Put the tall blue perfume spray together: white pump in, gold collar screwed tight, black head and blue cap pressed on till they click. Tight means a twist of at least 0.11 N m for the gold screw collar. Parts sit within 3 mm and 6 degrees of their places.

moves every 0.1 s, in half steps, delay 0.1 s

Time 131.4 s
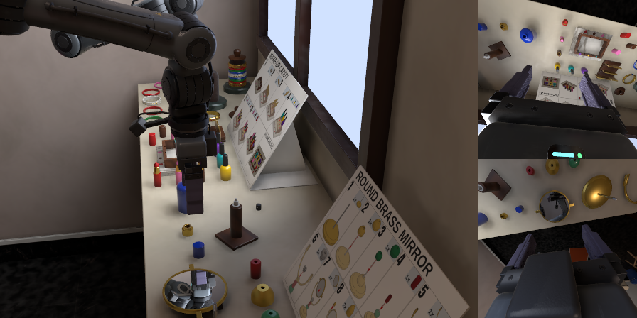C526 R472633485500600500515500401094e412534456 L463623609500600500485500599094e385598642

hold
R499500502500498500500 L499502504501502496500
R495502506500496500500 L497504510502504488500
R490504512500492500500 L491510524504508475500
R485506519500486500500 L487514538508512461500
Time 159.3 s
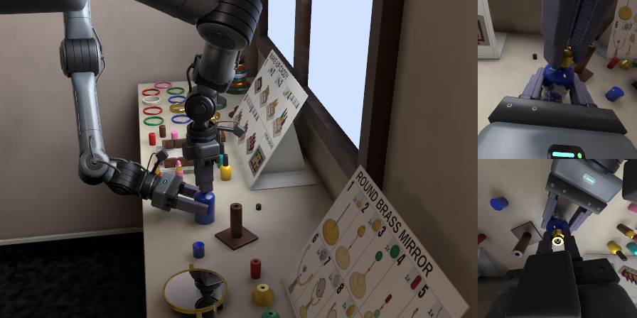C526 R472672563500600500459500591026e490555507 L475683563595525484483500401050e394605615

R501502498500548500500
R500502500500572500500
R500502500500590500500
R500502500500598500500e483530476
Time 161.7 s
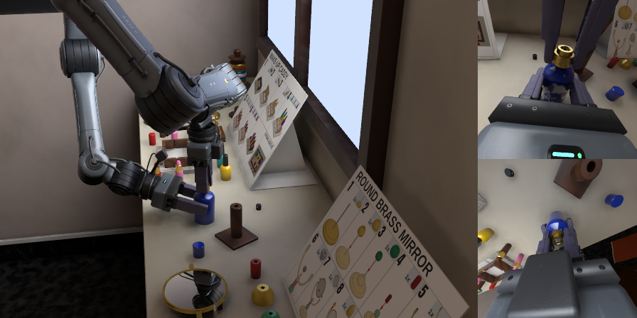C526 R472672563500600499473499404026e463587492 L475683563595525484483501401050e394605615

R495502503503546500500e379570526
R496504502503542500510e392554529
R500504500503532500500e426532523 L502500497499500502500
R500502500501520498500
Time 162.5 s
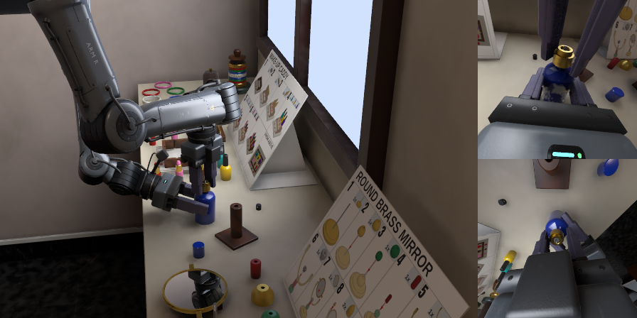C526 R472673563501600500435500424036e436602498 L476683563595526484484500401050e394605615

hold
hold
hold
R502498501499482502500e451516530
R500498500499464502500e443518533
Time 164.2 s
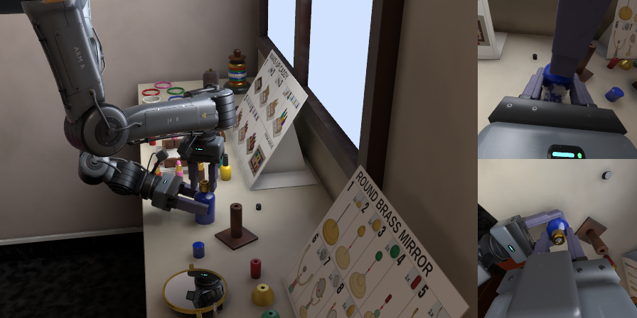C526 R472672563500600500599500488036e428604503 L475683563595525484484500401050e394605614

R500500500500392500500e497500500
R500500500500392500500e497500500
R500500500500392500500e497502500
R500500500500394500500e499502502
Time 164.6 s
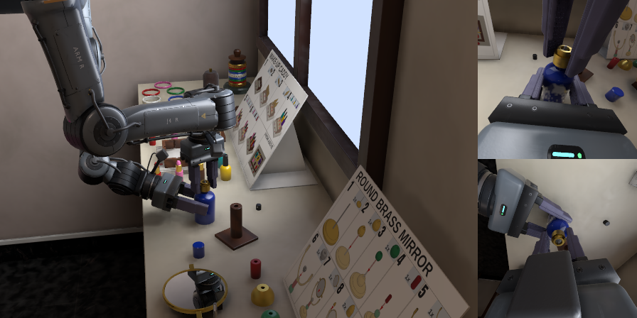C526 R472672563500600500576500565036e427604503 L475683563595525484484500401050e394605614

R500500500500392500500e499502502
R501500498500392500500e497502500
R500500500500392500500e497500500
R500500500500392500500e498500499
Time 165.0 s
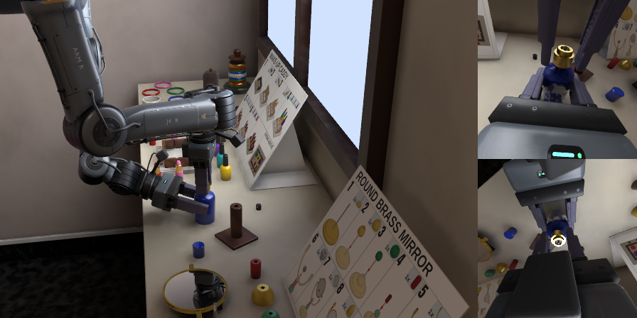C526 R472672563500600500504500600036e427605503 L475683563595526484484500401050e394605614

R502500501500392500500e500500500
R500500500500394500500e500502500
R500498500500392500500e498502499
R500498500500392500500e498500499
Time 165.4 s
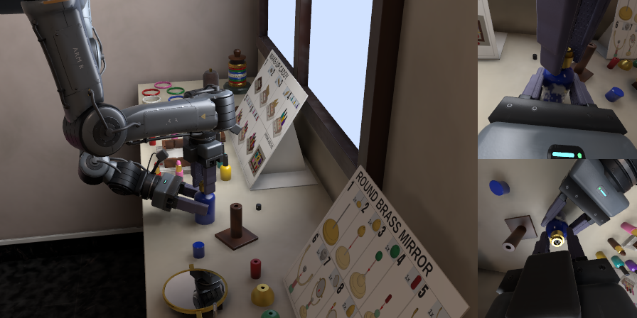C526 R472672563500600499437500578036e427605504 L475683563595526484484500401050e394605614

R500500500502392501500e498500499
R503500500502392501500e502500497
R500500500500400500500e517496491
R500500500500416500500e520496491
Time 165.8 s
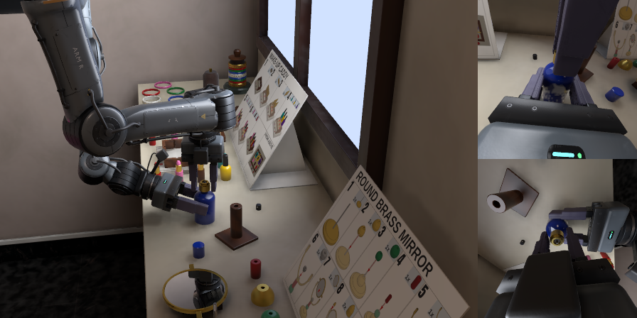C526 R472672563500600500400500497036e427605503 L475683563595526484484500401050e394605614

R501500498500438500464e509500495
R500500500500460500500e501500498
R499500502500478500500
hold
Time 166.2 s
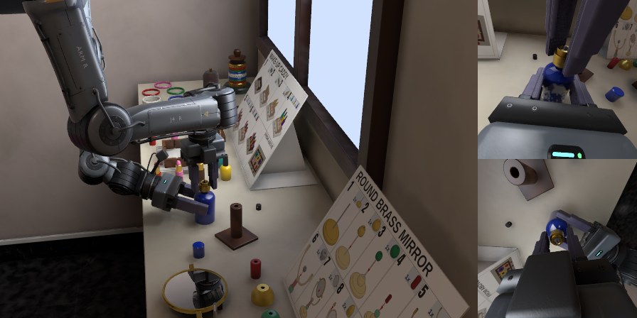C526 R472672563500600500410500457036e429604502 L475683563595526484484500401050e394605614

hold
hold
hold
hold
R500500500500524500500
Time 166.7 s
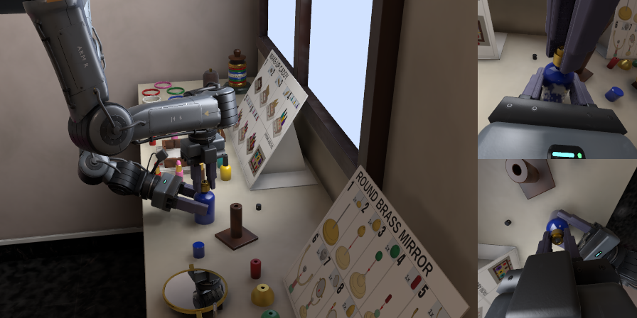C526 R472672563500600500411500455026e430604502 L475683563595525484484500401050e394605614

R500502500500552500500e465508515
R498502499500578500500 L500500500
R498500499500598500500
R500500497500606500500
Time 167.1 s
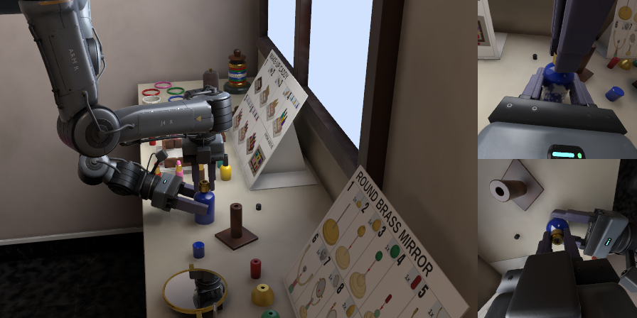C526 R472672563500600500400500499026e423605505 L475683563595525484484500401050e394605614

R500500500500608500500
R500500500500610500500
R500502500501610498500
R498500499501610498500
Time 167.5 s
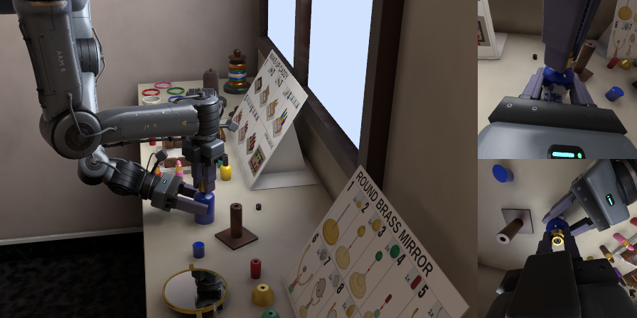C526 R472672563499600500431500572026e415606506 L475683563596525484484500401050e394605614

R498500499500608500500
R500502500500608500500
R500502500500610500500
R500500500501610498500
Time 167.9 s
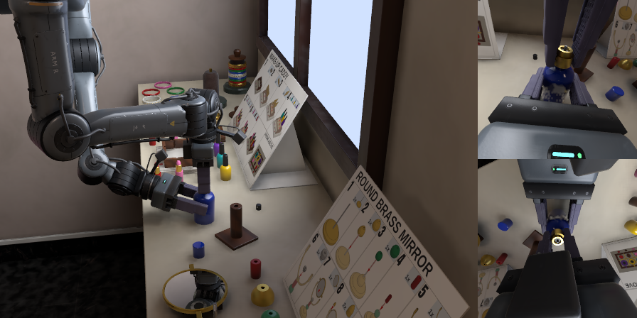C526 R472672563500600499506501600026e410606504 L475683563595525484484501401050e394605614

R500500500501608498500
R499500502503608500500
R499500502503610500500
R499500502501610498500
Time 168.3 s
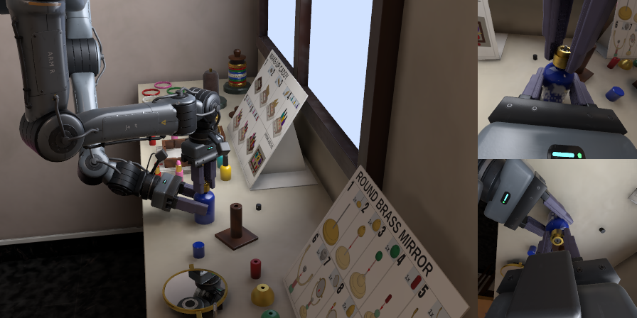C526 R472672563500600500570501571026e407606503 L475683563596525484484501401050e394605614

R500502500501608498500
R502502501501608498500
R502500501501610498500
R502500501501608498500
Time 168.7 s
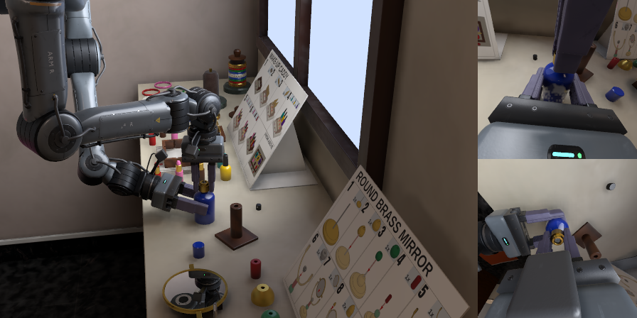C526 R472672563499600500599501486026e406606503 L475682563596525484484500401050e394605614

R500502500501608498500
R499502502500608500500e507502516
R500500500500608500500
R500500503500606500500
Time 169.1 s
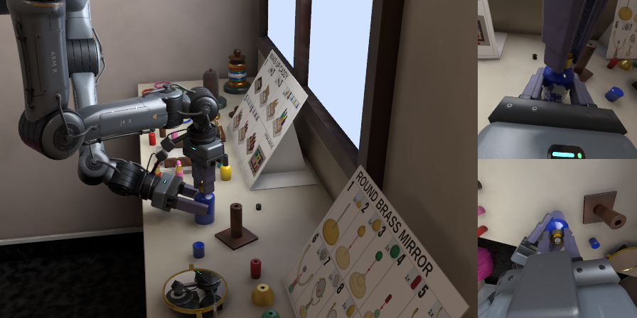C526 R472673563500600500556500417026e406606505 L475683563596525485484500401050e394605614

R500500500500606500500
R502500501500608500500
R502500501500604500500e506498538
R502500501501588498500
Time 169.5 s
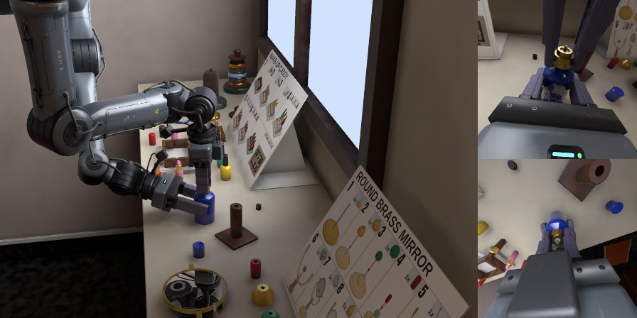C526 R472673563500600499488499401026e409606510 L475683563595525485484500401050e394605614

R500500500501568498510
R498500499500546500500
R500500500500526500500
R502500501503510500500
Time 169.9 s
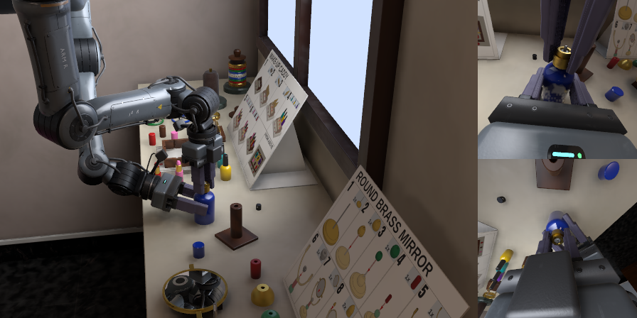C526 R472673563500600499437499422026e410606515 L475683562595525484484500401050e394605614

R499500502503502500500
hold
hold
hold
hold
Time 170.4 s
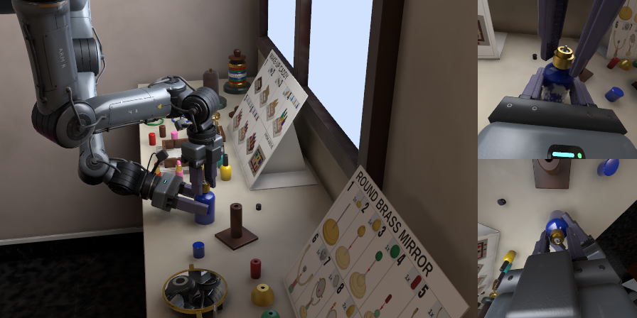C526 R472673563500600500435500424036e409606517 L475683563595525484484500401050e394605614

R500500500500476500500
R502500501500448500500
R501500498500422500500
R500500500500404500500
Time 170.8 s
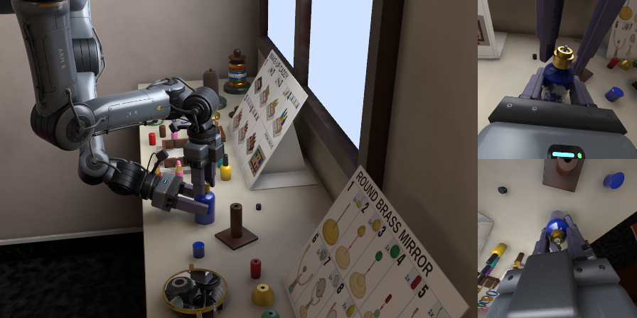C526 R472673563500600500458500409036e409606514 L475683562595526484484500401050e394605614

R500500500500396500500
R500500500501394498500
R500498500501394498500
R500500500500392500500
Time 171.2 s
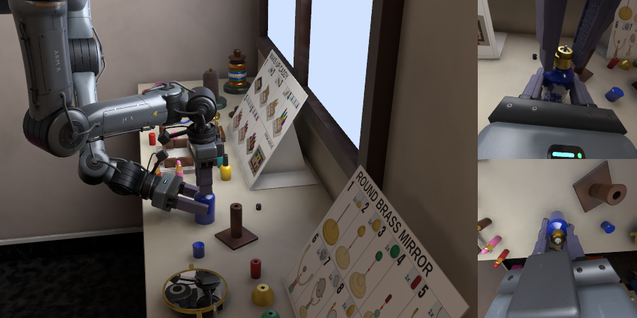C526 R472673563501600500535500406036e407606508 L475683563595526484484500401050e394605614

R500500500500392500500
R500500500502394501500
R500500500502394501500
R502500501500394500500
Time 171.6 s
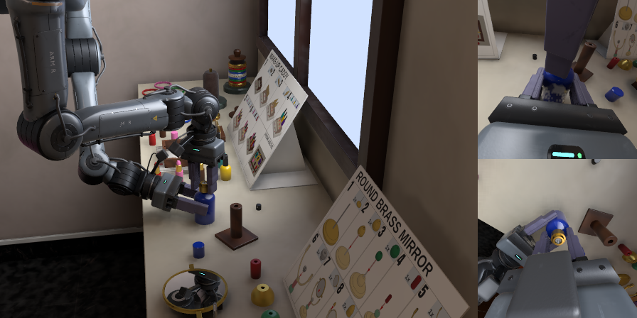C526 R472673563500600500593500463036e406606504 L475683562595526484484500401050e394605614

R500500500500394500500
R500500500500394500500
R500500500500392500500
R500500500500392500500
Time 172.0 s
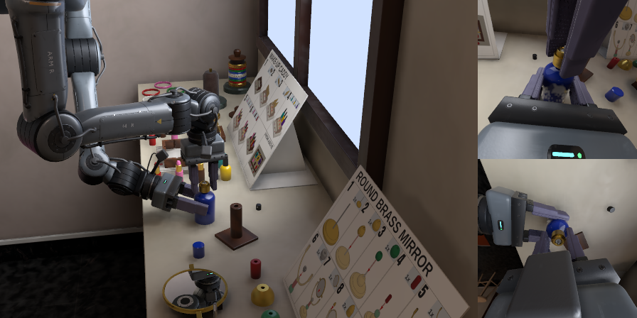C526 R472673563500600500590500543036e406606503 L475683562595526484484500401050e394605614

R500500500500394500500
R500500500502394501500
R500500500502394501500
R502500501500394500500
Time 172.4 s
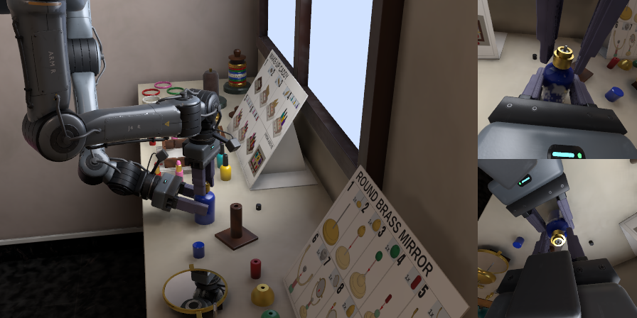C526 R472673563500600500530500595036e408606503 L475683562595526484484500401050e394605614

R502500501500394500500e516502505
R500498500500392500500
R497500500500392500500
R500500500500394500500
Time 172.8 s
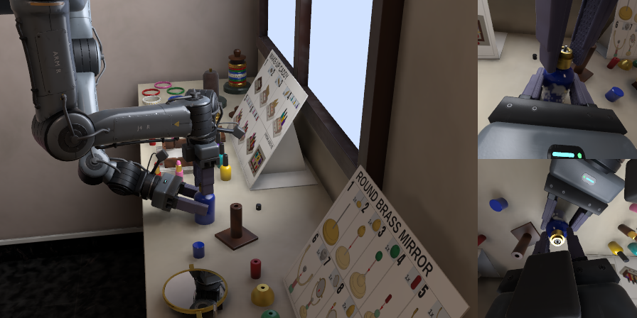C526 R472673563500600500450500587036e412606504 L475683563595526484484500401050e394605614

R503500500500394500500
R500500500499394502500e536498506
R500500500499394502500
R499500502502396501500e549494493
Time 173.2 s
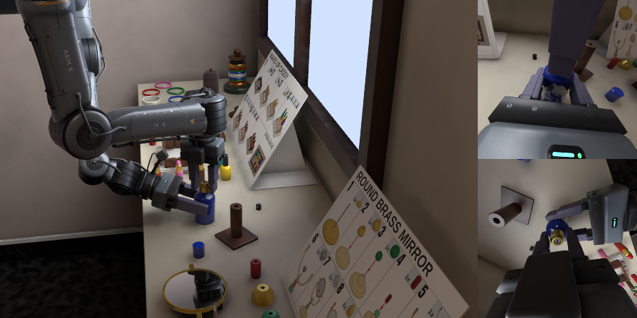C526 R472673563500600500403500523036e420606504 L475683562595525484484500401050e394605614

R501500498500412500500
R500502500499432502464
R500502500499456502500
R500500500500476500500
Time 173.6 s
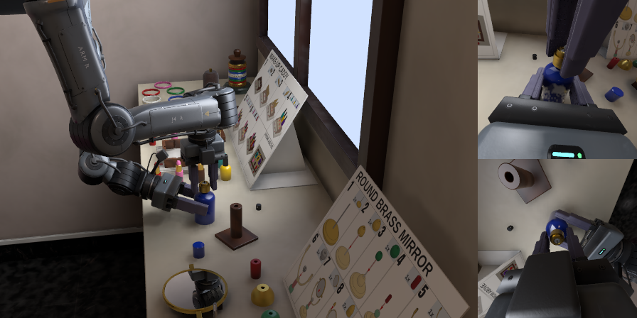C526 R472673563500600500408500462036e431604501 L475683562595526484484500401050e394605615

R498500499500490500500
R500500500
hold
hold
hold
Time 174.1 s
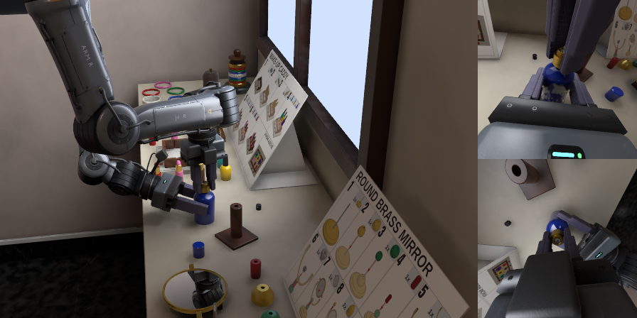C526 R472673563500600500410500455026e433603500 L475683563595525484484500401050e394605615

hold
R500500500502524501500e509496495
R499500502502552501500
R502500501500578500500e453512521
R498500503500596500500e414518531
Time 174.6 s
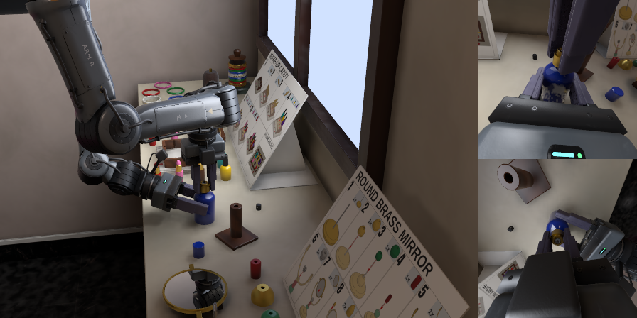C526 R473673563500600500404500473026e433603500 L475683562595525484484500401050e394605615

R497500500500606500500
R497500498500608500500
R502500497501610498500
R500500500501608498500
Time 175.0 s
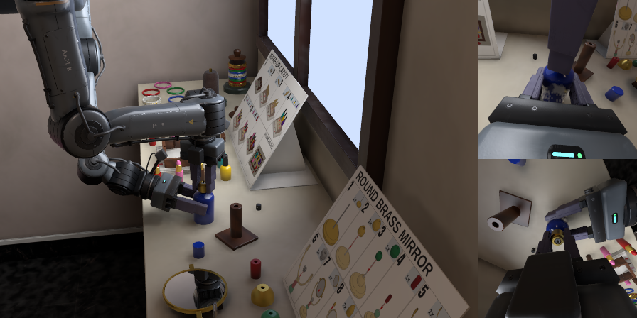C526 R472673563499600499412500548026e418606505 L475683563595525484484500401050e394605614

R498502499500608500500
R500502500500608500500
R500500500501608498500
R500500500501608498500
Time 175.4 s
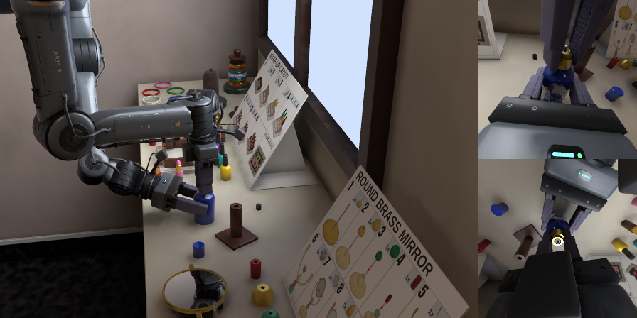C526 R472673563500600499466500594026e412606504 L475683563595525484484500401050e394605614

R499502502502608501500
R499500502502608501500
R499500502501608498500
R500502500501606498500
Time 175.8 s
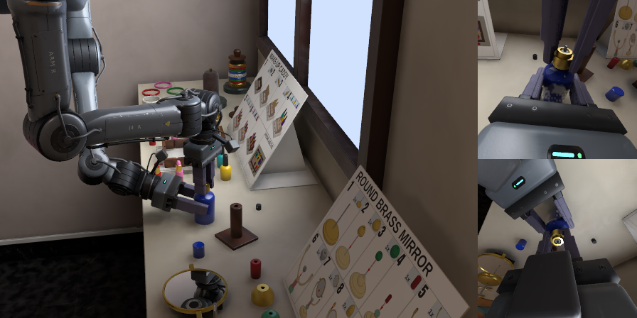C526 R472673563499600500555501583026e408606503 L475683563596525484484501401050e394605614

R500502500501608498500
R502500501501608498500
R500500500501606498500
R499502502501606498500
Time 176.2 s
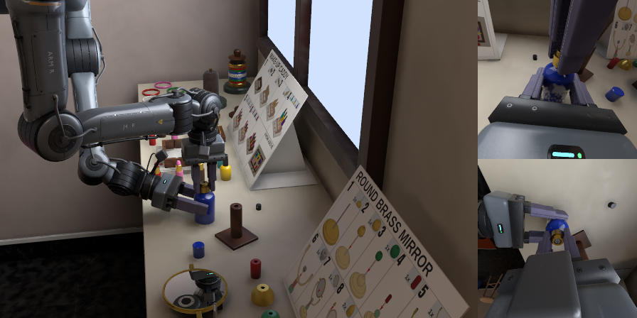C526 R472673563499600500599501516026e406606503 L475682563596525484484500401050e394605614

R499502502501608498500
R500502500500608500500
R500502500500606500500
R502500501498606499500e509502517
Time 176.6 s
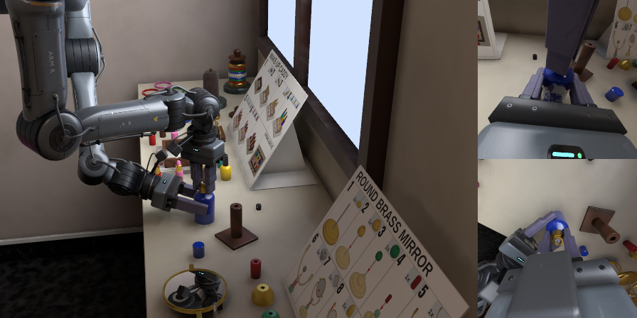C526 R472673563500600500579500438026e405606504 L475683562596525484484500401050e394605614

R500500500500606500500
R500500500500608500500
R500502500500608500500
R499500502500604500500
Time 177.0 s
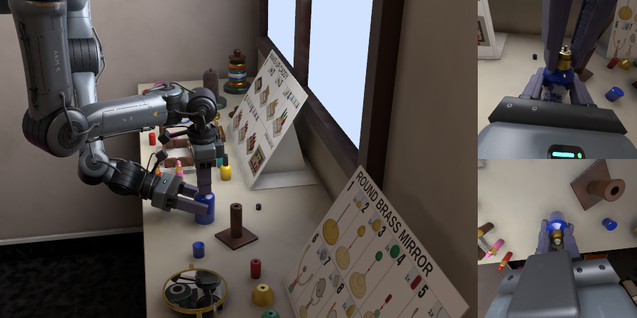C526 R472673563500600500508500400026e407606508 L475683562595525484484500401050e394605614

R499500502501588498500
R500500500501568498510
R500500500502546501500
R500500500502526501500
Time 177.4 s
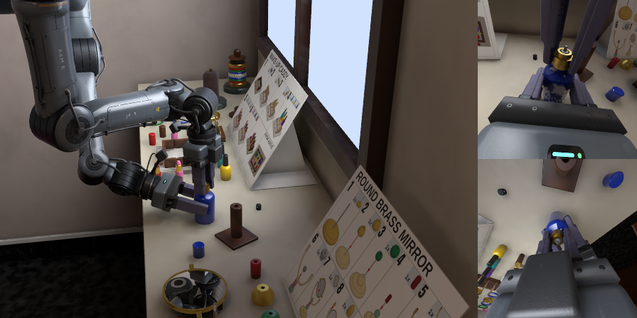C526 R472673563500600499444499417026e409606514 L475683563596525484484501401050e394605614

R500500500501510498500
R499500502501502498500
hold
hold
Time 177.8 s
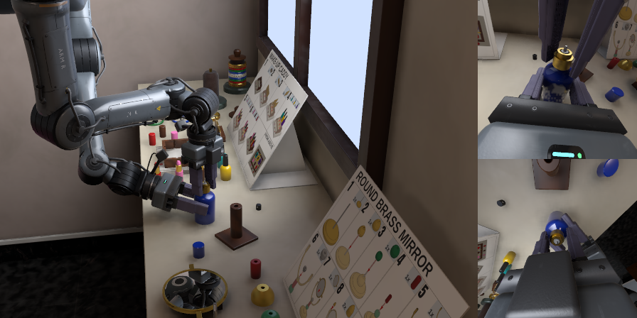C526 R472673563500600499434500424036e409606515 L475683562595525484484500401050e394605614

hold
hold
R500500500500476500500
R500500500500448500500
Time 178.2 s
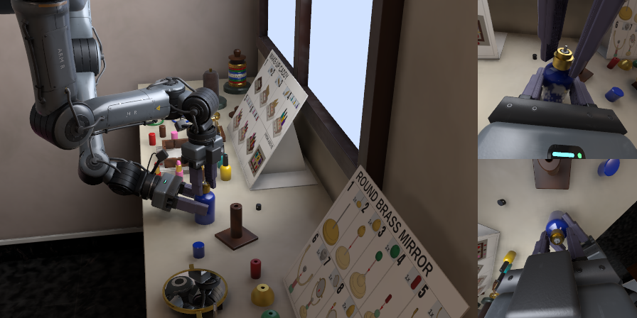C526 R472673563500600500437500423036e408606515 L475683563595526484484500401050e394605614

R501500498500422500500
R501500498500402500500
R500500500500394500500
R500500500500394500500
